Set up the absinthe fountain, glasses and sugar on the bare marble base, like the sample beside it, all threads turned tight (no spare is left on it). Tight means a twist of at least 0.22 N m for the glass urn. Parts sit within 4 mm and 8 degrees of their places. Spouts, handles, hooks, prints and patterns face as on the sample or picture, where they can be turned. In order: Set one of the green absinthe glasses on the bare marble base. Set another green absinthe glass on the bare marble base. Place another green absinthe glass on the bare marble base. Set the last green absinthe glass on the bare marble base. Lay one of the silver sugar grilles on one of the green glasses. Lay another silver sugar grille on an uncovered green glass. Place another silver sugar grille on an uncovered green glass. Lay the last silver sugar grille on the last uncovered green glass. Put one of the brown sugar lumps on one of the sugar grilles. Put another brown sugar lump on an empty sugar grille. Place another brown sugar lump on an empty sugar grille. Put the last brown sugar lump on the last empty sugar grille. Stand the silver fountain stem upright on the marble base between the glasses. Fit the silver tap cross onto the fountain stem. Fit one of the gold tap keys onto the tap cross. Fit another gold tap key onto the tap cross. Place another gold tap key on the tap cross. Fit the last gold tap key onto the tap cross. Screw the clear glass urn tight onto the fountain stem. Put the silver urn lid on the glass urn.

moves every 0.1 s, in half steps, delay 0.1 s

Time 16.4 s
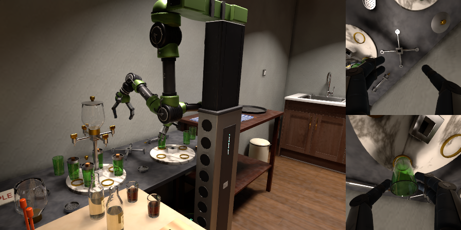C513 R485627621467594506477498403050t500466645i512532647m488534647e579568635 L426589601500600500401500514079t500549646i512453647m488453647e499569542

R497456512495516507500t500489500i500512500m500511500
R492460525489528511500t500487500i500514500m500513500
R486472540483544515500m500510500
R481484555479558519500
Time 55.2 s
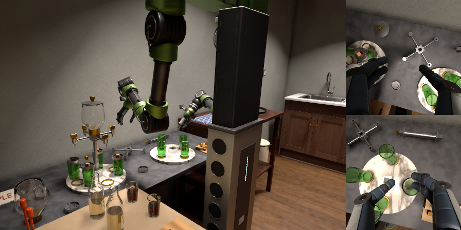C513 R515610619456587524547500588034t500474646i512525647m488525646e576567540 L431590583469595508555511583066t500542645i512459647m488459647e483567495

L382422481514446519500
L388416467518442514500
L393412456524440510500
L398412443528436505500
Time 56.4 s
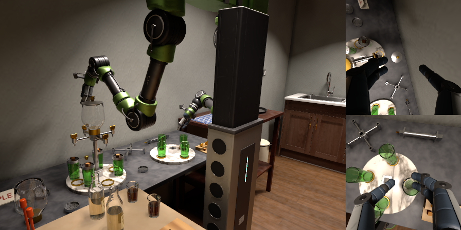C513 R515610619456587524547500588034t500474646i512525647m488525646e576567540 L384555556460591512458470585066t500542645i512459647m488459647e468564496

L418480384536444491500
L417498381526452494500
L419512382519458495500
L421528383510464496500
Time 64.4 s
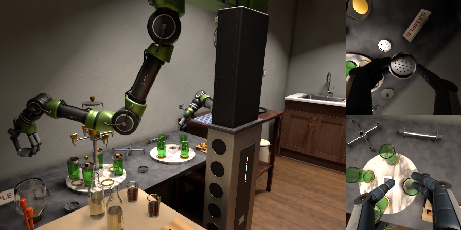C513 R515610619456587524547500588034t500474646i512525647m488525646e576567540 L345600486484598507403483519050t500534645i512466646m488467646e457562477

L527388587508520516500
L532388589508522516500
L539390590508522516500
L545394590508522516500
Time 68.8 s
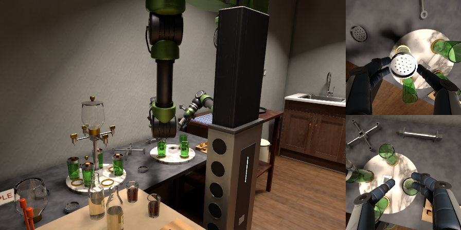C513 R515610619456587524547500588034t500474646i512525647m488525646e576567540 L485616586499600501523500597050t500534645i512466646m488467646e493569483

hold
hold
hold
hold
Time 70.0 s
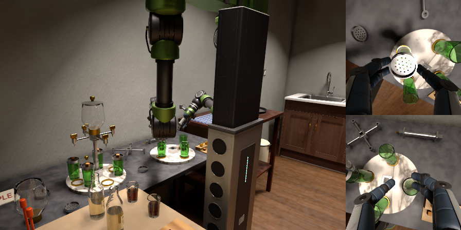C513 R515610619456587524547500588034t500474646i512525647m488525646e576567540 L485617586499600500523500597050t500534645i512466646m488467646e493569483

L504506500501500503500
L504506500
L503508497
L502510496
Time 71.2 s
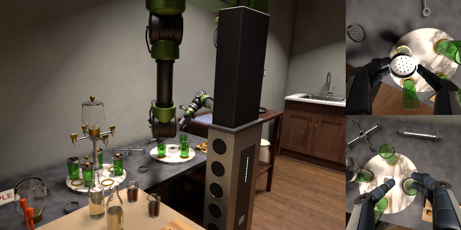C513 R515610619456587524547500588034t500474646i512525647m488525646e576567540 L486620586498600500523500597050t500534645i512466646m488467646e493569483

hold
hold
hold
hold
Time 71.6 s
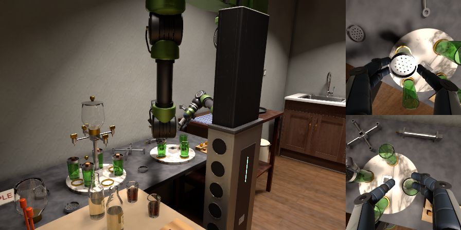C513 R515610619456587524547500588034t500474646i512525647m488525646e576567540 L485620586498600500523500597050t500534645i512466646m488467646e493569483

L501496498
L498494499
L498490499
L501490498
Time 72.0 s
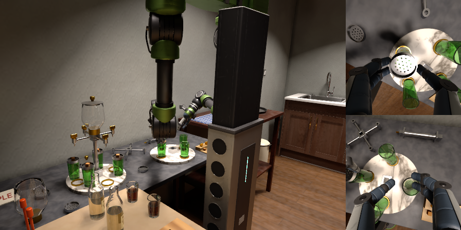C513 R515610619456587524547500588034t500474646i512525647m488525646e576567540 L485620586498600500523500597050t500534645i512466646m488467646e493569483

L501492498
hold
hold
L501498498
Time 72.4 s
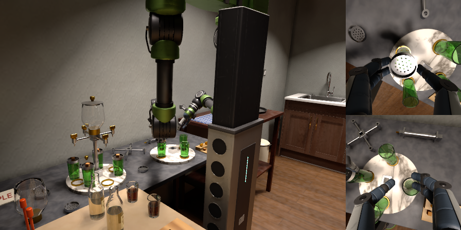C513 R515610619456587524547500588034t500474646i512525647m488525646e576567540 L485619586498600500523500597050t500534645i512466646m488467646e493569483

hold
hold
hold
L501502498499500497500
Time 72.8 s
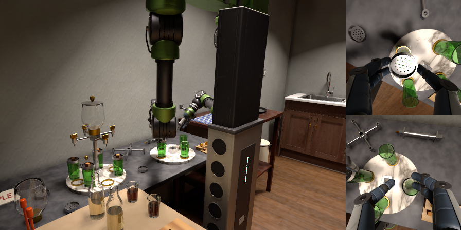C513 R515610619456587524547500588034t500474646i512525647m488525646e576567540 L485619586498600500523500597050t500534645i512466646m488467646e493569483

L501504498500500496500
L501508498
L501510498
L501510498m500508500
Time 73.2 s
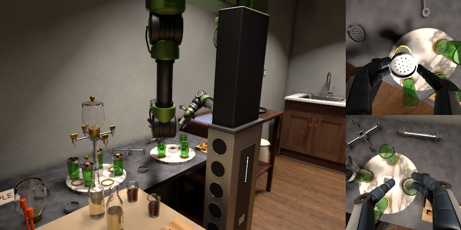C513 R515610619456587524547500588034t500474646i512525647m488525646e576567540 L485620586500600500523500597050t500534645i512466646m488467646e493569484

L501510498
L503510497
L499498497
hold
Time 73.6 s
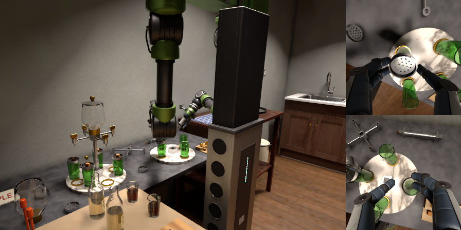C513 R515610619456587524547500588034t500474646i512525647m488525646e576567540 L486621586500600500523500597050t500534645i512466646m488467647e493569484

hold
L501496498
hold
hold
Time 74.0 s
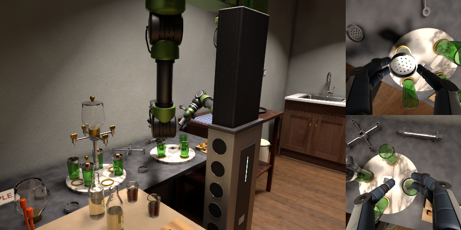C513 R515610619456587524547500588034t500474646i512525647m488525646e576567540 L485621586500600500523500597050t500534645i512466646m488467647e493569484

L501496498
L499492497
L499490497
L501488498
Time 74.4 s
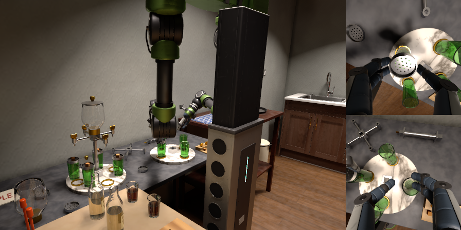C513 R515610619456587524547500588034t500474646i512525647m488525646e576567540 L485620586500600500523500597050t500534645i512466646m488467647e493569484

hold
hold
hold
hold
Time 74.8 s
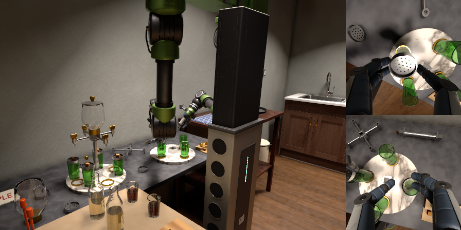C513 R515610619456587524547500588034t500474646i512525647m488525646e576567540 L485619586500600500523500597050t500534645i512466646m488467647e493569484

L501500498500500496500
L501502498498500488500
L502504496497500486500
L502506496498500488500
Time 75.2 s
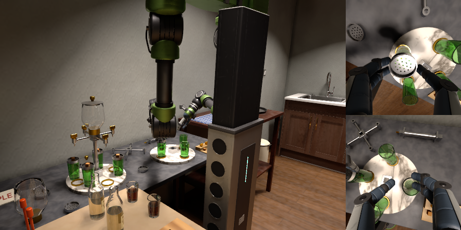C513 R515610619456587524547500588034t500474646i512525647m488525646e576567540 L485619586504600499523500597050t500534645i512466646m488467647e493569484

L503508497
L501510498
L503512499
L503512499
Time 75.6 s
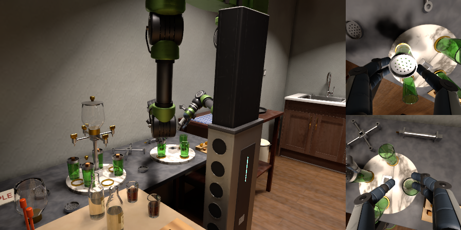C513 R515610619456587524547500588034t500474646i512525647m488525646e576567540 L486621586507600499523499597050t500534645i512466646m488467647e492569485

L501498498
L499494497
hold
hold
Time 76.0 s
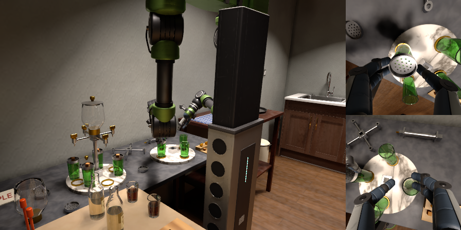C513 R515610619456587524547500588034t500474646i512525647m488525646e576567540 L486621586507600499523500597050t500534645i512466646m488467647e492569485

hold
hold
L501496498
L499494497
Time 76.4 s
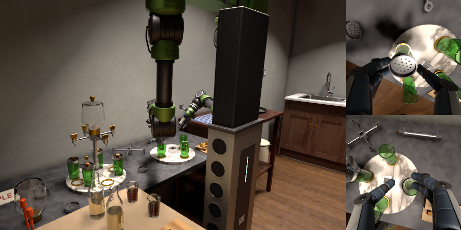C513 R515610619456587524547500588034t500474646i512525647m488525646e576567540 L486621586507600499523499597050t500534645i512466646m488467647e492569485

L499490497
L501490498
L501492498
hold
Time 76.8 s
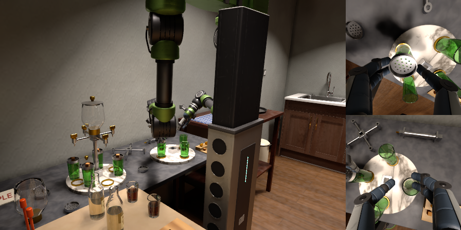C513 R515610619456587524547500588034t500474646i512525647m488525646e576567540 L485619586507600499523499597050t500534645i512466646m488467647e492569485

L501496498
hold
hold
hold
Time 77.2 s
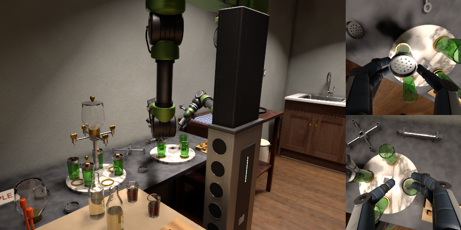C513 R515610619456587524547500588034t500474646i512525647m488525646e576567540 L485619586507600499523499597050t500534645i512466646m488467647e492569485

L501500498500500496500i500509499m500509498
L503502499499500487500
L503504499499500482500
L503508499
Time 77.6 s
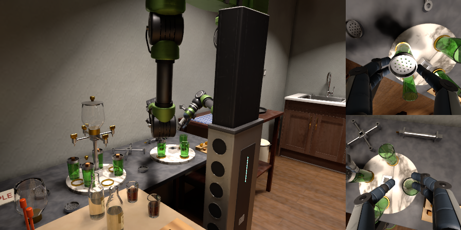C513 R515610619456587524547500588034t500474646i512525647m488525646e576567540 L486619586511599498523499597050t500534645i512466647m488467647e492569485

L503510499
L501510498
L503510499
L503510497
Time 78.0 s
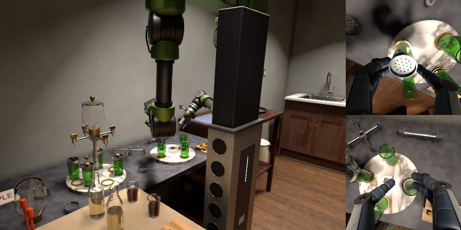C513 R515610619456587524547500588034t500474646i512525647m488525646e576567540 L486621586516599498523498597050t500534645i512466647m488467647e492569486

L503510497
L503506497
hold
hold
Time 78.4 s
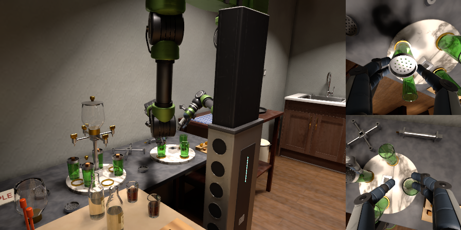C513 R515610619456587524547500588034t500474646i512525647m488525646e576567540 L486622586516599498523498597050t500534645i512466647m488467647e492569486

hold
hold
hold
Lt500494499i500506499m500506499
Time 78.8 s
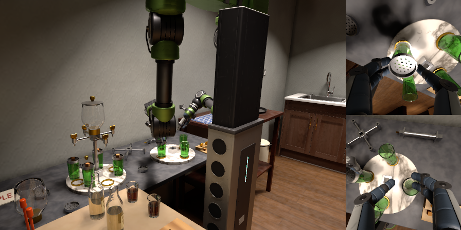C513 R515610619456587524547500588034t500474646i512525647m488525646e576567540 L486622586516599498523498597050t500534645i512466647m488467647e492569486

L501496498t500499500i500501500m500501500
L501492498t500501500i500499500m500499500
L501484498t500502500i500497500m500497500
L498466499t500503500i500496500m500496500
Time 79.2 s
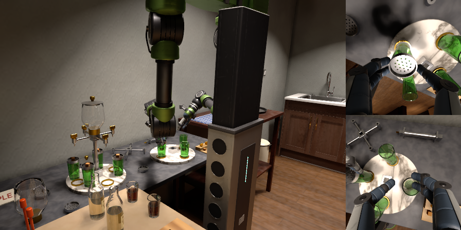C513 R515610619456587524547500588034t500474646i512525647m488525646e576567540 L486622586516599498523498597053t500535645i512465647m488466647e492569486

L496448500502498501500t500506500i500494500m500493500
L484430502503496499500t500514500i500487500m500486500
L471422503505494498500i500489500
L451418508510490498500
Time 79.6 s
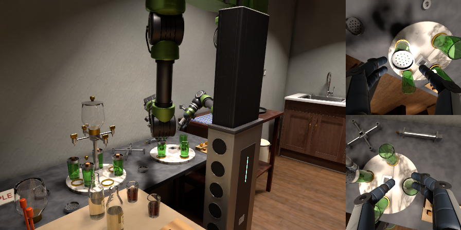C513 R515610619456587524547500588034t500474646i512525647m488525646e576567540 L485614587516599499522497598073t500545645i512455647m488456647e492569486

L434420512512488498500
L423422514514486497500
L415422512514484497500
L412422513516484498500
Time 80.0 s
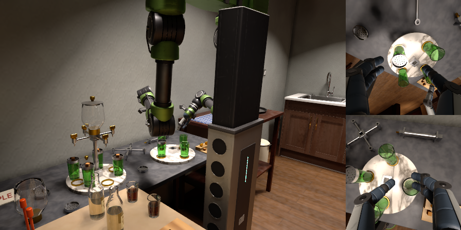C513 R515610619456587524547500588034t500474646i512525647m488525646e576567540 L475601589517598507515491598082t500550645i512451647m488451647e490569488

L410422513516484498500
L406422507517484501500
L401420498517484501500
L397416488516482502500
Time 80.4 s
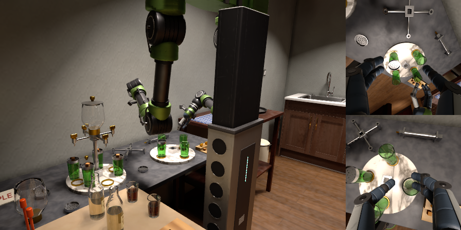C513 R515610619456587524547500588034t500474646i512525647m488525646e576567540 L460589591517597517506482598083t500550645i512451647m488451647e487568492

L391412481517482505500
L387410475517482505500
L386410468517482507500
L386412461517482507500
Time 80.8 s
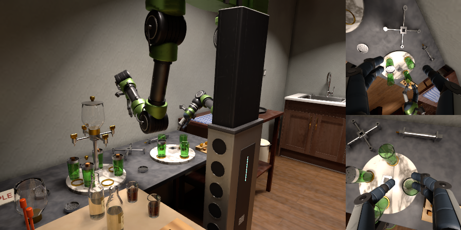C513 R515610619456587524547500588034t500474646i512525647m488525646e576567540 L445577589514595527498473596083t500550645i512451647m488451647e482567494

L389414454514482508500
L390416446513484510500
L393420438512484514500
L395422430509484515500
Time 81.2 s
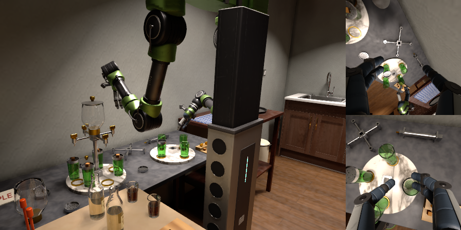C513 R515610619456587524547500588034t500474646i512525647m488525646e576567540 L424561582506593537489464593083t500550645i512451647m488451647e475565496

L397426425509484515500
L397430418506484516500
L400438413504484517500
L401444405500484515500
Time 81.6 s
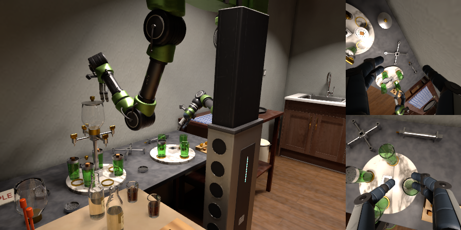C513 R515610619456587524547500588034t500474646i512525647m488525646e576567540 L407550570495591541484458590083t500550645i512451647m488451647e467563496

L403452399498482516500
L405460396494482515500
L408472393489484515500
L410488389485484511500
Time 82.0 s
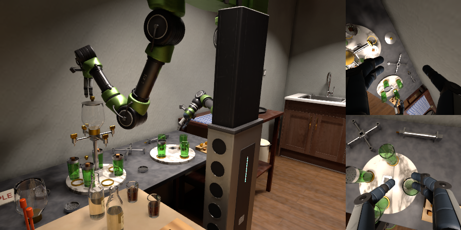C513 R515610619456587524547500588034t500474646i512525647m488525646e576567540 L391542555484591539480458588083t500550645i512451647m488451647e459561493

L415506387479486509500
L419526388475486503500
L426546391473486497500
L436570400471488492500
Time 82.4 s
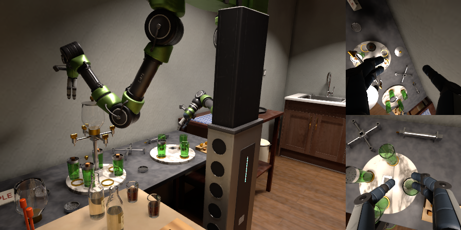C513 R515610619456587524547500588034t500474646i512525647m488525646e576567540 L376544537478593528474467591083t500550645i512451647m488451647e453559489

L446588406471488486500
L460604414474490480500
L471614419477488477500
L482620419483486473500
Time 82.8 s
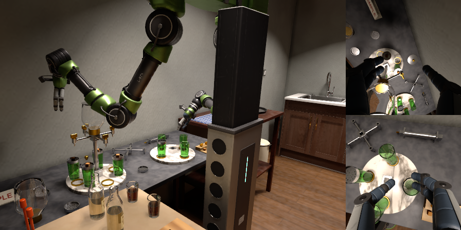C513 R515610619456587524547500588034t500474646i512525647m488525646e576567540 L368558522484598512466483593083t500550645i512451647m488451647e450558486

L488622419490484472500
L488622415499480476500
L486620414504478480500
L480618414508478486500
